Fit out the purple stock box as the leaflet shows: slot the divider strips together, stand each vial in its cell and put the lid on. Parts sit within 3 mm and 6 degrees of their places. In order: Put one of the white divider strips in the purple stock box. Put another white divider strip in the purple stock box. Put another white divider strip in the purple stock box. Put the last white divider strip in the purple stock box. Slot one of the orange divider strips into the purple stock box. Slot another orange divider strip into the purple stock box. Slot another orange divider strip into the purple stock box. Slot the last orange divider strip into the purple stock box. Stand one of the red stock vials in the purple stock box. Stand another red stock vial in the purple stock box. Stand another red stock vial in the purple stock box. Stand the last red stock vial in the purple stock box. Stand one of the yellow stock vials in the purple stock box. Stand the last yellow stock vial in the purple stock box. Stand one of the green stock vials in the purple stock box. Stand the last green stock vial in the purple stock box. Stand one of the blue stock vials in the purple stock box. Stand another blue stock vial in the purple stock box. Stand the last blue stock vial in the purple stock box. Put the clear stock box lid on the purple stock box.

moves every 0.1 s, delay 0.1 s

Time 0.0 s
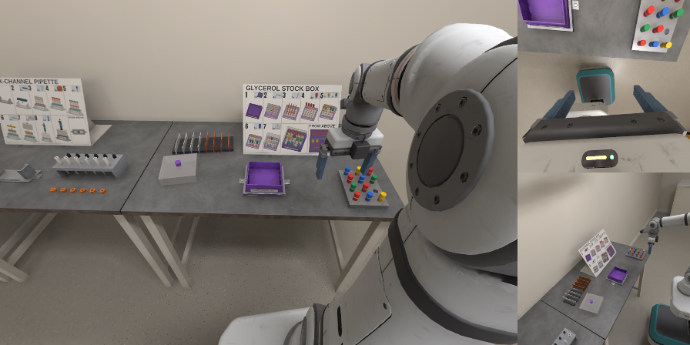C542 R552597356500600501599500511110e531514269

hold
B500500503
B501500509
B502500520
B502500533
R499500500 B503500546
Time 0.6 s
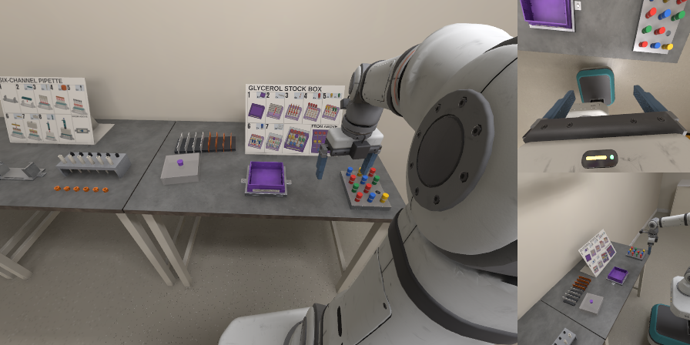C542 R552597356500600501599500511110e531514269

B504500558
B505501570
B505501580
R499500500 B506501590
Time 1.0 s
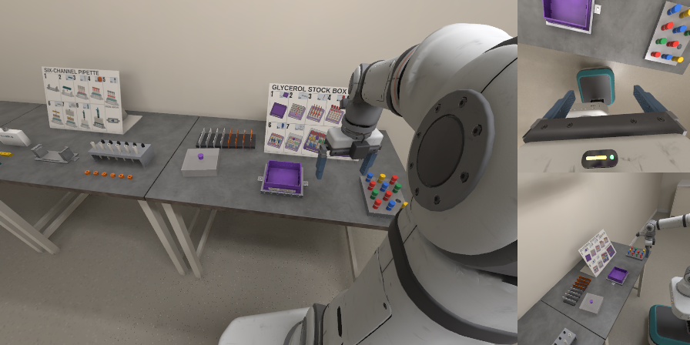C542 R552597356500600501599500511110e531514269

B507501597
B507502605
R500500500500499500500 B508503611
B507502613
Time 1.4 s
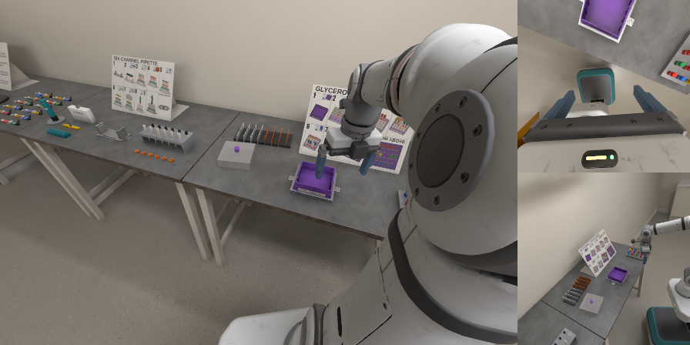C542 R552597356500600501599500511110e531514269

R501499499 B507503614
B508506611
B506504608
B505504608
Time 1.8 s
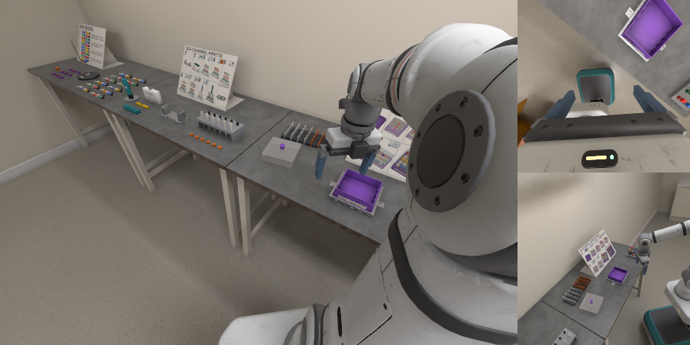C542 R552597356501600500599499512110e532513268

B507509598
B505506589
B503505582
B505510571
